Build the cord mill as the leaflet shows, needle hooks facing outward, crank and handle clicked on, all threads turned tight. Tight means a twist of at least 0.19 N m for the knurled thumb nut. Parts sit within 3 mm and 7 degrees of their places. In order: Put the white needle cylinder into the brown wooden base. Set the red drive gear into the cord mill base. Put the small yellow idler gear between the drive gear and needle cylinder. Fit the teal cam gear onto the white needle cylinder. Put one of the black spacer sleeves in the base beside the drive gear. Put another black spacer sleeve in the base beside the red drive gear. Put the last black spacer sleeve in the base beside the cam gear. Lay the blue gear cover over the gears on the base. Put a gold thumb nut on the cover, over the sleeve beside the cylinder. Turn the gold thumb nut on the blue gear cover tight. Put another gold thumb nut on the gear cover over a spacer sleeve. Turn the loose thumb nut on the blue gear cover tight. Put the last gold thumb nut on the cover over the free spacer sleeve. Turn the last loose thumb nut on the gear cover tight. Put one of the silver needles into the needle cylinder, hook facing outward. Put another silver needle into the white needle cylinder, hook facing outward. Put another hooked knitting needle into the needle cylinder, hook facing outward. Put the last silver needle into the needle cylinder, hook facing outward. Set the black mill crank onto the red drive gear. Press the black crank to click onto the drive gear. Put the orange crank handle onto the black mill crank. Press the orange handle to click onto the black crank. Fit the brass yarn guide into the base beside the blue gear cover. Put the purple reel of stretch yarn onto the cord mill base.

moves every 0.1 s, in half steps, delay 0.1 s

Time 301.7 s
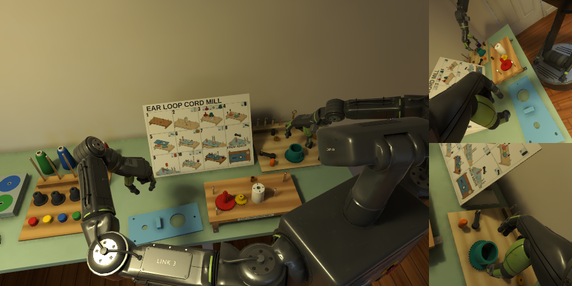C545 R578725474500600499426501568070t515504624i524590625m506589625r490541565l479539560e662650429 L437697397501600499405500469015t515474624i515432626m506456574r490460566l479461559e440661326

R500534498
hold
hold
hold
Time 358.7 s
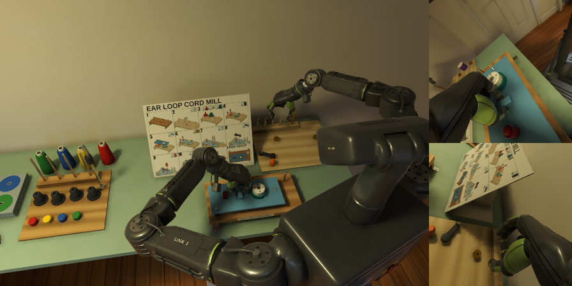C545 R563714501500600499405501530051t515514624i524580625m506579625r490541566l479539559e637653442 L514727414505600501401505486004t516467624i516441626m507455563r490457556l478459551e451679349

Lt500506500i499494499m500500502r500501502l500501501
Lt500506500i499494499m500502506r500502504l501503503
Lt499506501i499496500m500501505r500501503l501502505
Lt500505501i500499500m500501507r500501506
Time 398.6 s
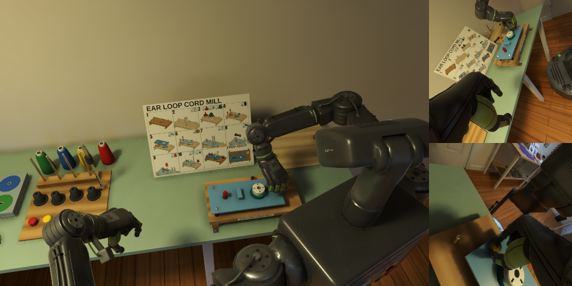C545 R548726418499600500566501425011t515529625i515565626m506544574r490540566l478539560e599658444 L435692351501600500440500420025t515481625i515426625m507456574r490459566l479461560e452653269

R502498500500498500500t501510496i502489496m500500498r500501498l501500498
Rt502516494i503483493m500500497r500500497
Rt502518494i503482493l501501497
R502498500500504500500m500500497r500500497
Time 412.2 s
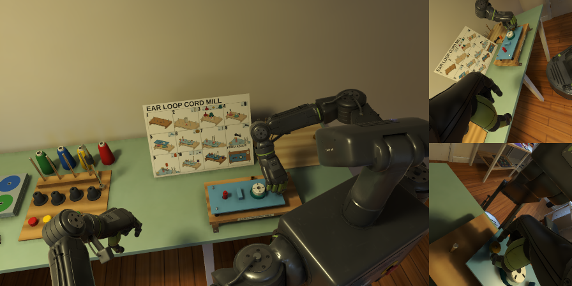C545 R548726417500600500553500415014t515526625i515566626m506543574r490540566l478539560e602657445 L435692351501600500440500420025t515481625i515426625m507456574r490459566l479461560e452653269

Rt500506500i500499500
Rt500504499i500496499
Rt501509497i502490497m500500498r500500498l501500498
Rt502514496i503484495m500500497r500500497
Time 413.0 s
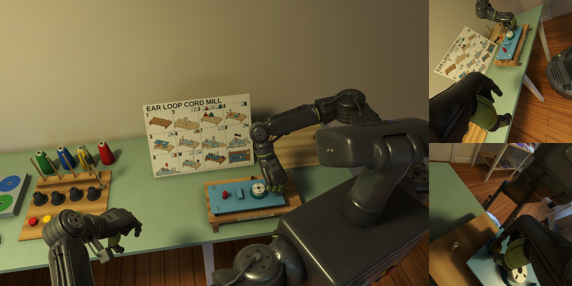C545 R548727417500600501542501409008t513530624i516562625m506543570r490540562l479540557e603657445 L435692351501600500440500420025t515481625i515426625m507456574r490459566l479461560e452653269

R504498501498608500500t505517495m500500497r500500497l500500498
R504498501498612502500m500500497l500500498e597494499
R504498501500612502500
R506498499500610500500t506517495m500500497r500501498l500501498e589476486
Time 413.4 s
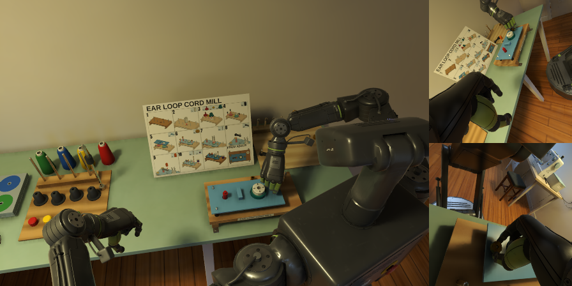C545 R547727418501600501466501406008t513530624i515562625m506544567r490540559l479540554e620657445 L436692351501600500439500420025t515481625i515426625m507456574r490459566l479461560e452653269

R504498499498598502500e567468485
R505498497498576502500e536454489
R505498497500562502500m500501498r500501498l500501498
R505498497500558500500e515464492
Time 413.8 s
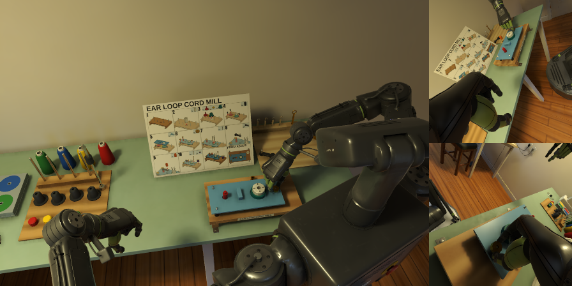C545 R548726418501600500416501445008t513530624i515562625m506544564r490541558l478541552e634650443 L436692351501600500440500420025t515481625i515426625m507456574r490459566l479461560e452653269

R505498495498556500500e519492495
R505498493498556502500r499502499e531532494
R505498495498548502500e527544496
R505498495498528502500t508518495i503484495
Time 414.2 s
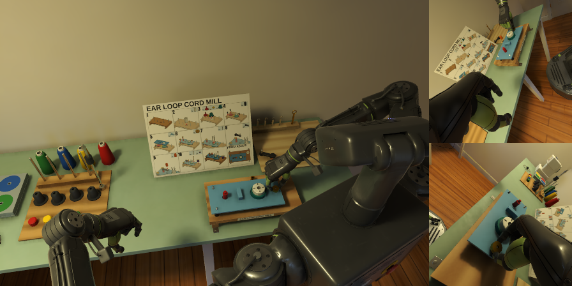C545 R548727418501600500402501483009t512530624i515562625m506545563r490542556l478541551e638648441 L435692351501600500440500420025t515481625i515426625m507456574r490459566l479461560e452652269

R503498494
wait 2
Rt505511497i501490497
Rt501502500i500498500
Rt500498500i500502500
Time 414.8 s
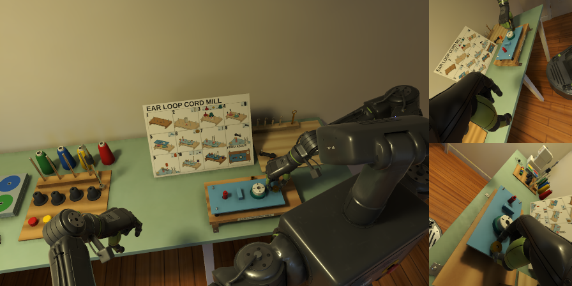C545 R548727418501600500400501490009t512530624i516563626m506545563r490543556l478542551e640652441 L436692351501600500439500420025t515481625i515426625m507456574r490459566l479461560e452652269

Rt500496500i500504500
Rt502494500i500507500m500500502r500499501l500499501
Rt503495500i499506500m500499506r500499502
Rt503497500i499503500r500498506l501498505
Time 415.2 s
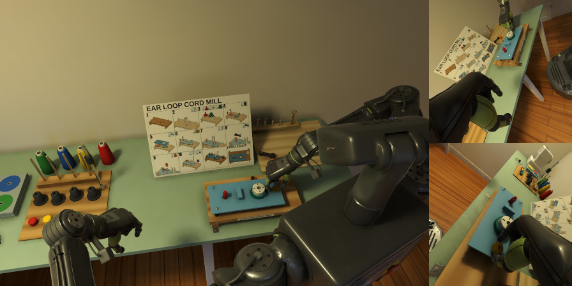C545 R548727417501600499400501490017t512524624i516568626m506544564r490542556l478541551e640652441 L436692351501600500440500420025t515481625i515426625m507456574r490459566l479461560e452652269

Rt502500500m500500506r500499504l501499504
R502496500m500500503r501497505
Rm500500502r501498504l501499503
R502496498500492500500m500500502
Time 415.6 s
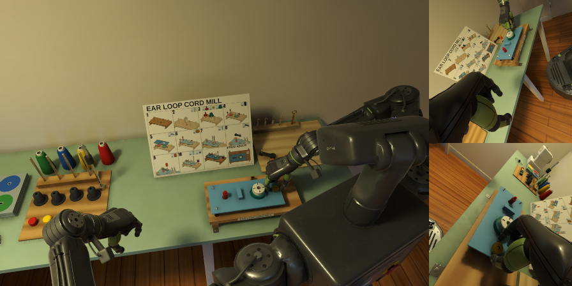C545 R548726417501600499400500490019t514523624i515570626m506544570r490540562l478540555e640652441 L436692351501600500440500420025t515481625i515426625m507456574r490459566l479461560e452652269

R504494499500470500500m500500502r500500502l501499503
R504492501500450500500m500500502e486480502
R502490502502442500500m500500502r499501501e492508503
R502490500500438500500m500500502l500501501e493540505
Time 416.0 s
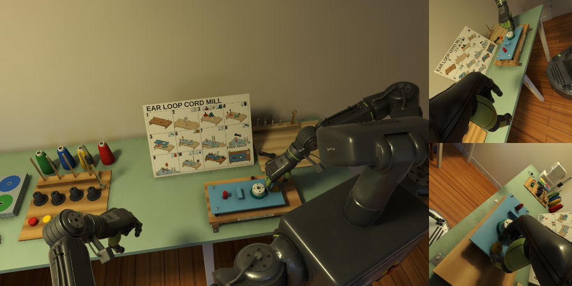C545 R548725417501600500406501465018t514523624i515570626m507543572r491539565l479538559e638649441 L436692351501600500440500420025t515481625i515426625m507456574r490459566l479461560e452652269

R502490498500436500500r500501501e485556508
R502498498500422500500e468558510
R502508498500410500500
R500510500500414502500
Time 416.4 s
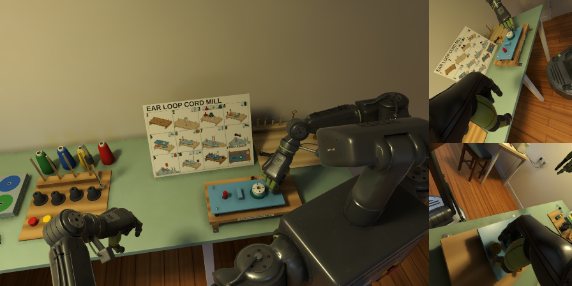C545 R548724417501600500437501422018t514523624i515570626m507543574r490540566l479539559e635659443 L436692351500600500440500420025t515481625i515426625m507456574r490459566l479461560e452653269

R502512500500432500500
R502506498500460500500
hold
R504500499500498500500
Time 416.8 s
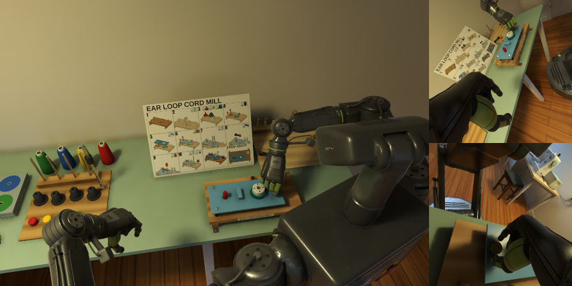C545 R548726417501600500474500403018t514523624i515570626m507543574r490540566l479539559e623664444 L435692351501600500440500420025t515481625i515426625m507456574r490459566l479461560e452652269

Re498490502
hold
hold
R502498502t500505500i500493500
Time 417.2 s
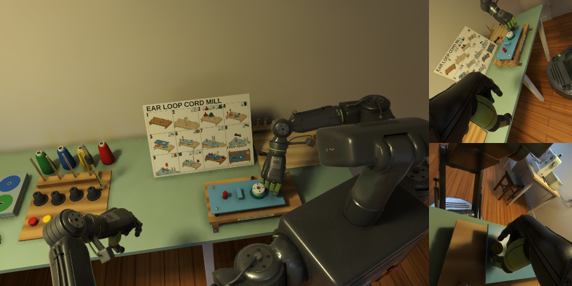C545 R548727417501600500474500403018t514523624i515570626m507543574r490540566l479539559e623663445 L436692351501600500440500420025t515481625i515426625m507456574r490459566l479461560e452653269

R503498505500498502500
Rt500505500i500493500
Rt501505500i501492500
R502500500t500504500i500497499
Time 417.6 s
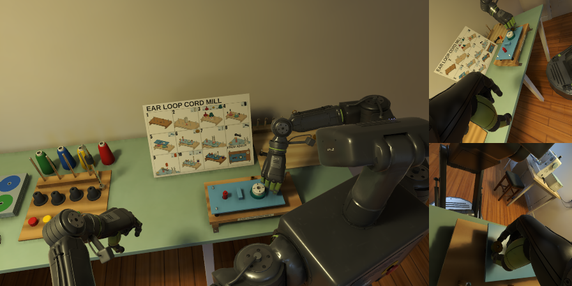C545 R548727418500600500475500403011t515528624i515565626m507543574r490540566l479539559e623663445 L436692351501600500440500420025t515481625i515426625m507456574r490459566l479461560e452653269

Rt500501500i501494499
Rt501513496i503483494m500500499r500500499l500500499
Rt503525490i505471488m500500497r500500497l500500497
Rt504533485i507464482
R504498501500502500500t504532486m500500497r500500497
R504498501500514500500m500500497r500500497l501501498
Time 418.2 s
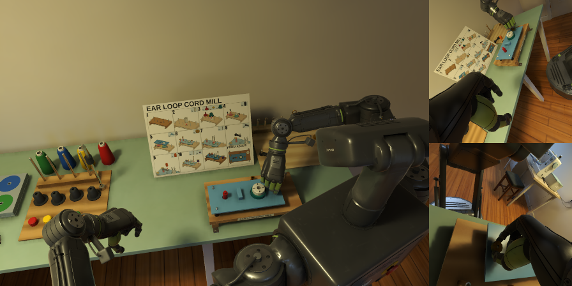C545 R548727418500600500475500403007t515531624i517563626m507544572r491540563l479539557e623663445 L435692351501600500440500420025t515481625i515426625m507456574r490459566l479461560e452653269

R504498501502526500500m500500497l501501498
R502498500502540500500m500500497r500500497l501501498
R502498502500548500500m500500497r500500497l500500498
R502498502500544502500
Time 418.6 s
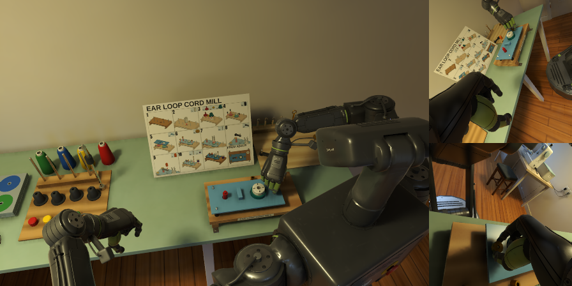C545 R548727418500600500458500409007t513531624i516562626m507544568r491540560l479540555e628663444 L436692351501600500440500420025t515481625i515426625m507456574r490459566l479461560e452653269

R502498502500534502500t508532486m500500497r499501498l500500498
R502498502500520500500
hold
Rm500501498r500501499l500501499
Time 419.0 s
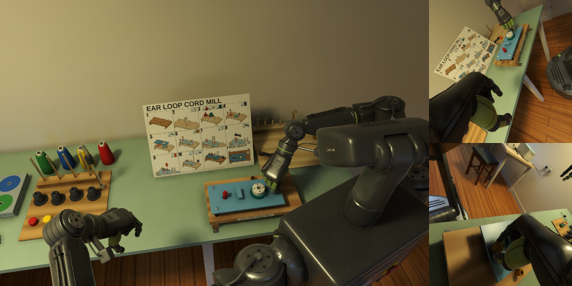C545 R548727418500600499437500422007t512531624i516563626m507544565r490541558l479540552e633662443 L436692351501600500439500420025t515481625i515426625m507456574r490459566l479461560e452653269

hold
R502498500502504502500
R502498502502512500500t509532486r500501499l500501499
R502498502500522500500e514484498
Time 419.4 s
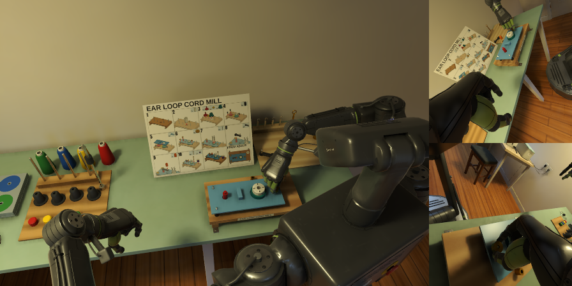C545 R548727418500600500436500423008t513531624i516562626m507545563r490541557l478541552e634662443 L435692351501600500440500420025t515481625i515426625m507456574r490459566l479461560e452653269

R502498502500534500500
R502498502500540500500
R502498500500538500500
R504498501500530500500
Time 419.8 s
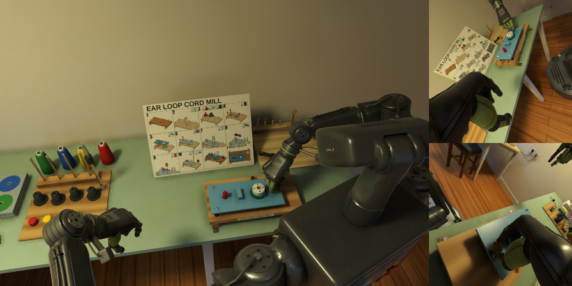C545 R548727418500600499421500439008t513531624i516562626m507545563r490542556l478542551e637660442 L436692351501600500440500420025t515481625i515426625m507456574r490459566l479461560e452653269

R502498502502516500500
R502498502502506500500
hold
Rt511532485i506466483r499501500
